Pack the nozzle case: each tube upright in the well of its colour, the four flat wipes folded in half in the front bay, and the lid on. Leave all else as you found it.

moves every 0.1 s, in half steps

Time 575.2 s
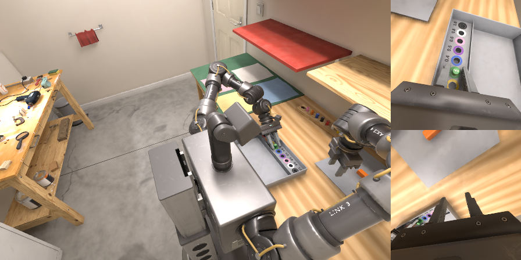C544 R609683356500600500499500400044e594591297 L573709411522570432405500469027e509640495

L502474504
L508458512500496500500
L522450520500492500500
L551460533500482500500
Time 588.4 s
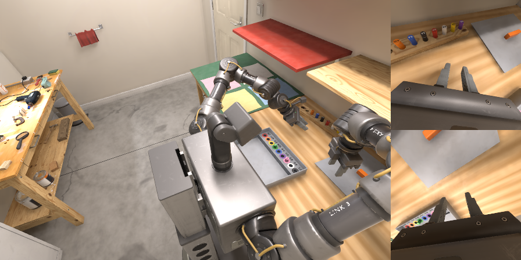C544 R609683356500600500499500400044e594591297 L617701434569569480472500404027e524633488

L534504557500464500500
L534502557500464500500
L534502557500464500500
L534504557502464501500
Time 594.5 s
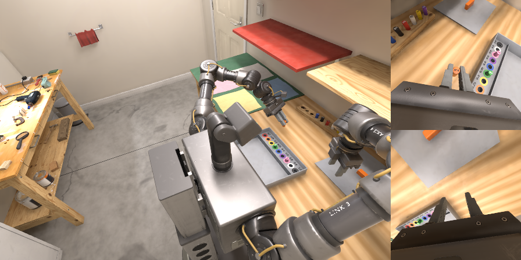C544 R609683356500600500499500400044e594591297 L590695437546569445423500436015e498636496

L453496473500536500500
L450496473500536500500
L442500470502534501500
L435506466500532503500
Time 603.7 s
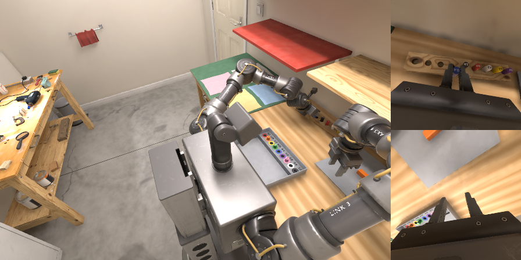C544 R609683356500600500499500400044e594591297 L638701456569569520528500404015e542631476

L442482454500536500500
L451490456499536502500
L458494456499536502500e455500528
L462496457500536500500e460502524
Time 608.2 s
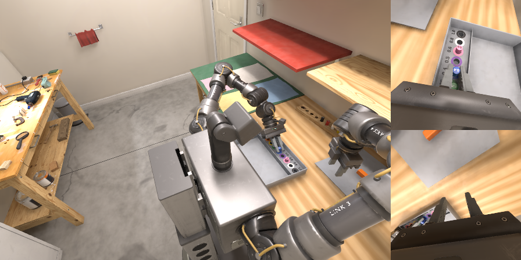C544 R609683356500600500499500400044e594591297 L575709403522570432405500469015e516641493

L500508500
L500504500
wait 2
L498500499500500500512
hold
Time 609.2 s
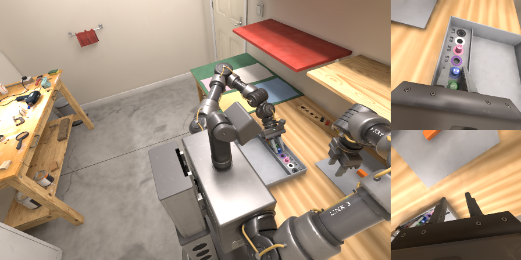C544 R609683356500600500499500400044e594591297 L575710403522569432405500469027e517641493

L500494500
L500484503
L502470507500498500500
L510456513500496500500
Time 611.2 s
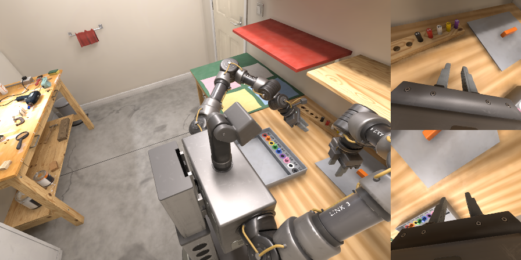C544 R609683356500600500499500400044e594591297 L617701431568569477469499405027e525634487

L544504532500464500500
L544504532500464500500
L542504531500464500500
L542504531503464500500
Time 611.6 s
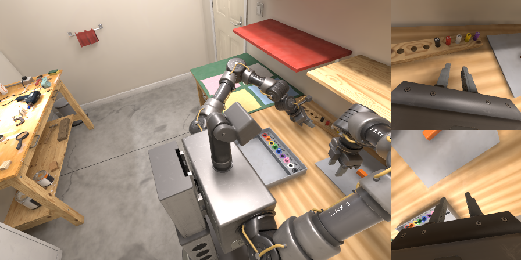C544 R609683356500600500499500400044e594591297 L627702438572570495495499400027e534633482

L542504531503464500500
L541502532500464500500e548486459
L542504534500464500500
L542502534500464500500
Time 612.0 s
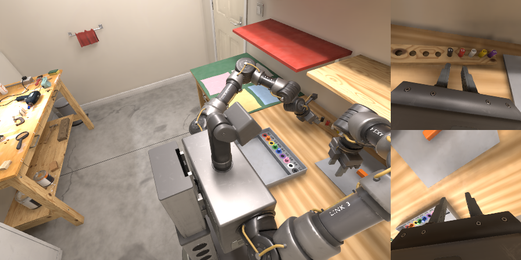C544 R609683356500600500499500400044e594591297 L636702445570570515521499402027e544631474

L539508531500468500500
L540516527500476500500
L537524521502486501500
L533526516
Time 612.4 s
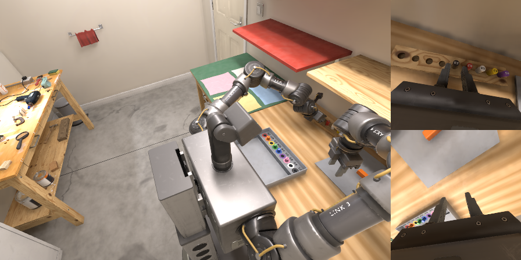C544 R609683356500600500499500400044e594591297 L644706451566570527538500408027e553633467

L526524513501498498500
L519516508
L509510505
hold
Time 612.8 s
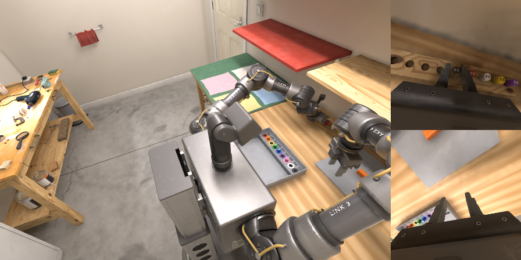C544 R609683356500600500499500400044e594591297 L649710453566569528539500408027e555637465

L500500500
hold
hold
L500498500500500500495
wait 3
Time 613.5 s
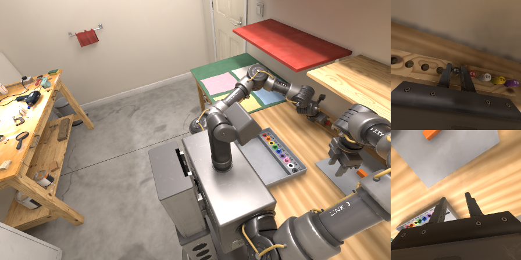C544 R609683356500600500499500400044e594591297 L649710453566569528539500408022e555637465

L500500500500500500495
hold
L500500500500500500495
hold
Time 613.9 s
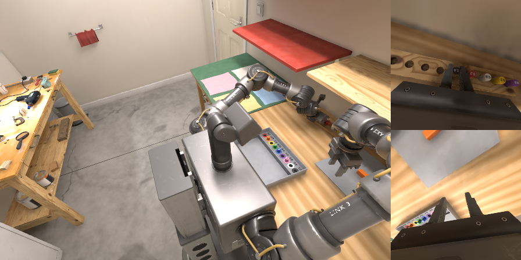C544 R609683356500600500499500400044e594591297 L649710453566569528539500408015e555637465

hold
hold
L498500499500500500495
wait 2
L500500500500500500505
hold
L500496500
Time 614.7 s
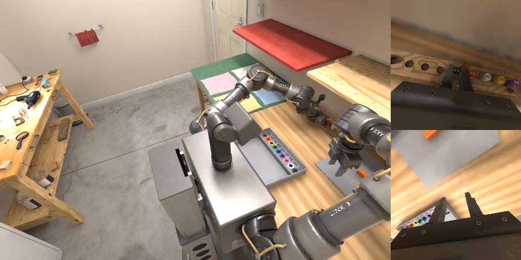C544 R609683356500600500499500400044e594591297 L649710453566569528539500408014e555637465

L500490500
L500480500
L500470500
L495470496500502500500
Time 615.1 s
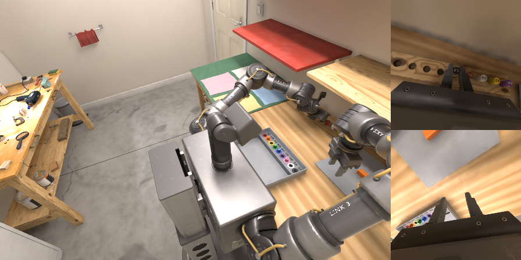C544 R609683356500600500499500400044e594591297 L649705453567569528539500408014e554635465

L487480487499506502500e489480504
L473486476500512500500e480478512
L457484461500522500500
L446480449500528500500
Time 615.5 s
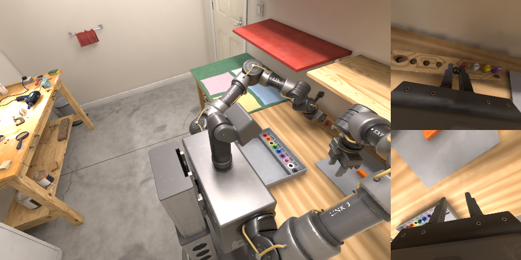C544 R609683356500600500499500400044e594591297 L642701447569569520528500404014e550630468

L443480440500534500500
L450486437500536500500
L457492438499536502500
L465494439499536502500
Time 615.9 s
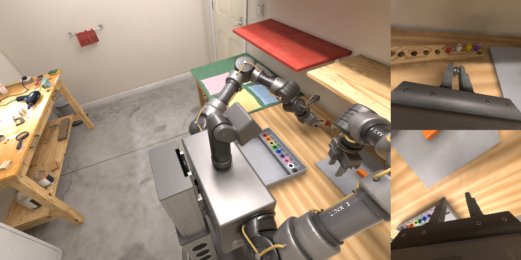C544 R609683356500600500499500400044e594591297 L632699434572570502503500400014e542629474

L466496440500536500500
L466496440500536500500
L466496440500536500500e480498515
L466494440499536502500
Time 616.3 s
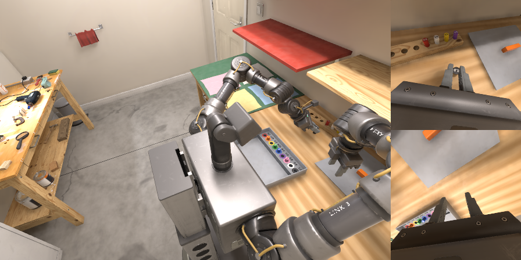C544 R609683356500600500499500400044e594591297 L624698421570569483477500403014e538629478

L463494440499536502500
L463494440500536500500
L463496440500536500500
L465496441498536499500
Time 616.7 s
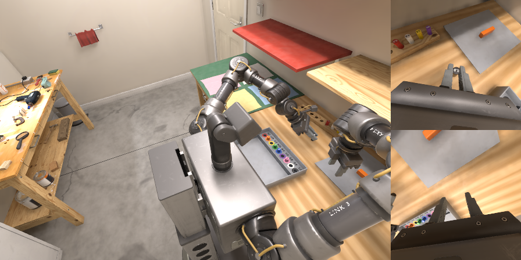C544 R609683356500600500499500400044e594591297 L617697408563570466452500412014e536630479

L463496440500536500500
L462496442500536500500
L462496442499536502500e505498497
L462496442499536502500e508496493
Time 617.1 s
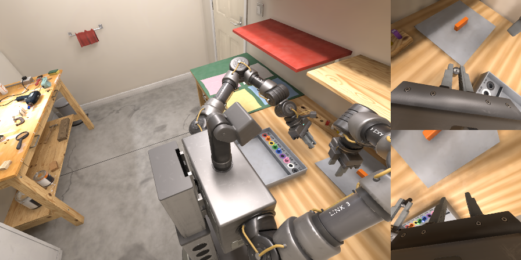C544 R609683356500600500499500400044e594591297 L609696396552570450431500428014e537631479

L461496443500536500500e511500493
L461496443500536500500e513500490
L461494443500536500500e517496485
L455496444500534500500e517498485
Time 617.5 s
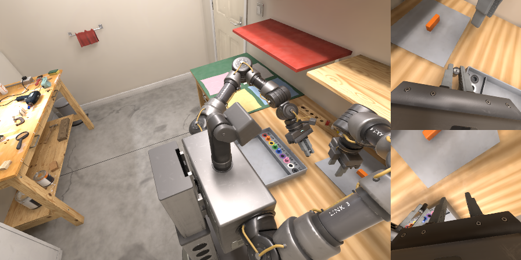C544 R609683356500600500499500400044e594591297 L600695384537570438414500449014e540630477

L445500446500532500500e514500488
L439508451499530502500e512504494
L439518461499524502500e511510496
L452528474500516500500e510518500
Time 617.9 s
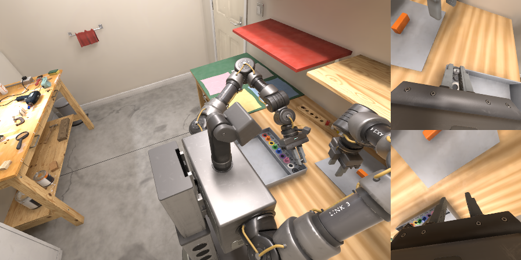C544 R609683356500600500499500400044e594591297 L588698374524570432406500467014e543631475

L472538488500508500500e510526500
L488538496e510526500
L497528500
L500516500
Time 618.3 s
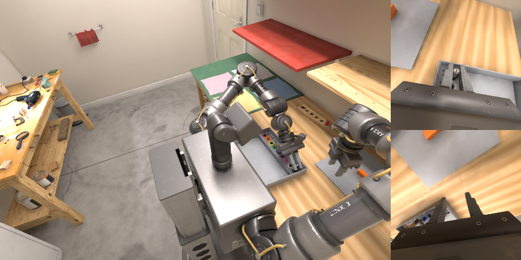C544 R609683356500600500499500400044e594591297 L585704373522570432405500469014e545636475

L502508501
hold
hold
L500500500
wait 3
L500502500
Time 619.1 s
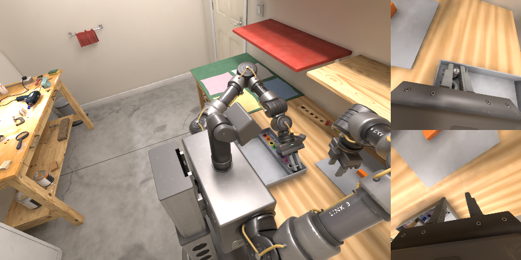C544 R609683356500600500499500400044e594591297 L585705373522570432405500469014e545637475

L500504500
L500508500
L500510500
L500508500
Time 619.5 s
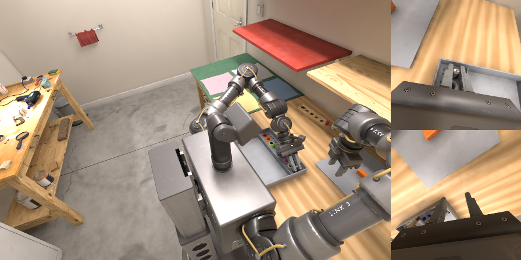C544 R609683356500600500499500400044e594591297 L585707373522570432405500469014e545638475

L500508500
L498508499
L498510499
L500510500
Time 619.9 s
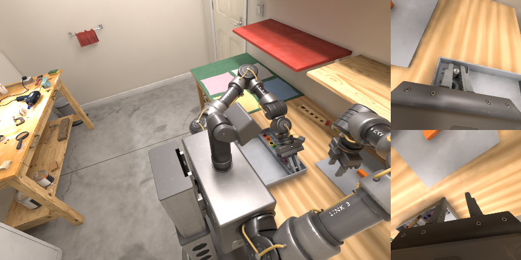C544 R609683356500600500499500400044e594591297 L585709373522570432405500469014e546639475

L500508500
hold
hold
hold
L500500500500502500513
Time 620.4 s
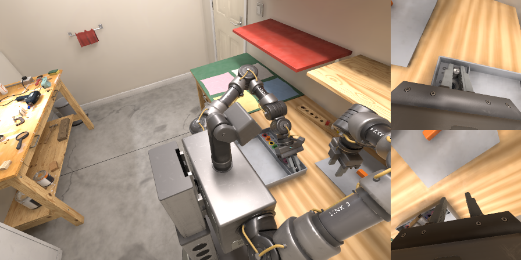C544 R609683356500600500499500400044e594591297 L585710373522570432405500469014e546640475

hold
L500500500500500500500
hold
L500494500
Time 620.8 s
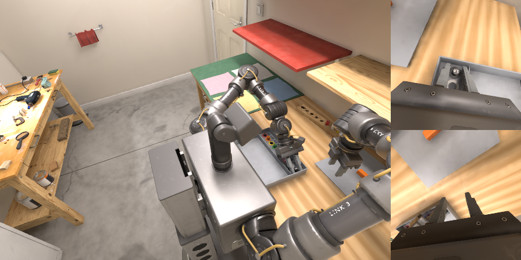C544 R609683356500600500499500400044e594591297 L585710373522570432405500469027e546640475

L499484502
L502470507500498500500
L510456513500496500500
L530452524500490500500e479462507
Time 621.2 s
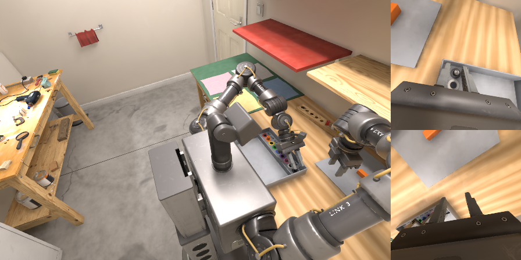C544 R609683356500600500499500400044e594591297 L587702376524570432406500467027e544636476

L555464536500480500500e483472505
L571480546500470500500e487486507
L563492550500466500500
L553498550500464500500
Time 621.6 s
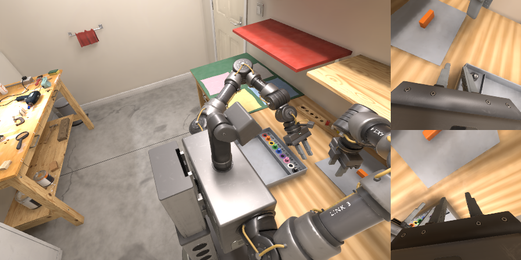C544 R609683356500600500499500400044e594591297 L600699385537570439415499447027e540632477

L547502547500464500500
L544504548500464500500
L543504549501464498500
L543504549501464498500
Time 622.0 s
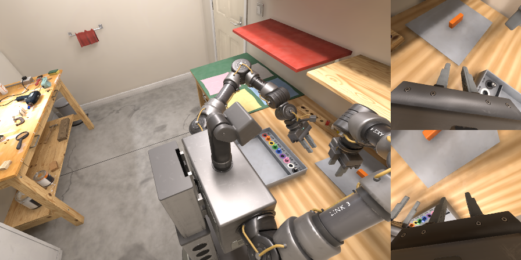C544 R609683356500600500499500400044e594591297 L610699396552570451432500427027e539633479

L543504549500464500500e501492496
L541502548500464500500
L541502548500464500500
L541504551500464500500
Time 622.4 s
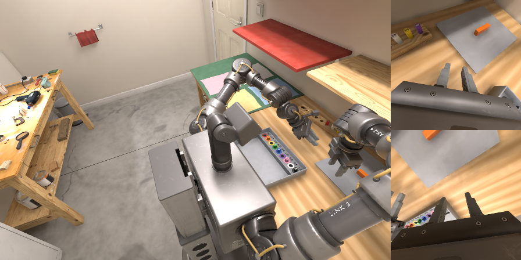C544 R609683356500600500499500400044e594591297 L619700406563570466453499411027e539632478

L540504550500464500500
L540504550501464498500
L540502550501464498500
L539502551502464501500e520486478
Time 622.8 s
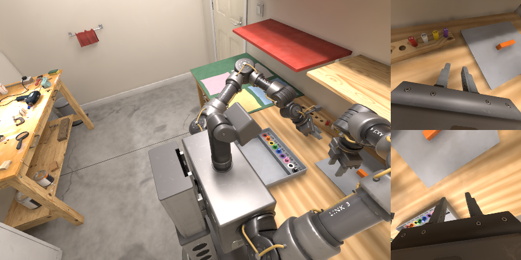C544 R609683356500600500499500400044e594591297 L627701417570569484478499402027e542632476

L539502551502464501500e523484475
L539504551500464500500e526490474
L539504551500464500500
L539504551500464500500
